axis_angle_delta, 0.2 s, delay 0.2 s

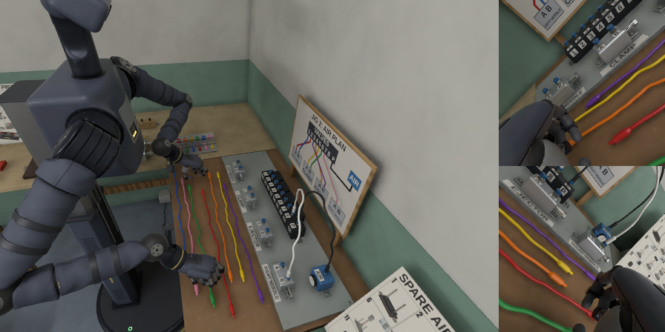R 301 -348 53, 14 -21 -97, 99 -4 15, 11, tips 17 29 106, 18 65 108, 7 43 74, -10 40 66, -21 39 59. L 291 123 65, 4 10 -99, -99 -10 -5, 10, tips 18 -29 106, 18 -65 108, 6 -43 74, -10 -40 66, -21 -39 60. Base. Camera 304 -762 843, 19 75 -63, 98 -21 4

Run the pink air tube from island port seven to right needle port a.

right position: -3.6 1.2 -0.7; rotation: -0.79 0.48 0.37 10.1; gripper: 1.1; thumb: 0.0 0.1 0.0; index: -0.1 0.0 0.0; middle: 0.0 0.0 0.0; ring: 0.0 0.1 0.0; little: 0.1 0.0 0.0
left position: -5.5 4.4 -1.8; rotation: 0.98 -0.01 0.20 6.5; gripper: 1.1; thumb: 0.0 -0.1 0.0; index: -0.1 0.1 0.0; middle: 0.0 0.0 0.0; ring: 0.0 0.0 -0.1; little: 0.0 0.0 0.0
base: 0.0 0.0 0.0
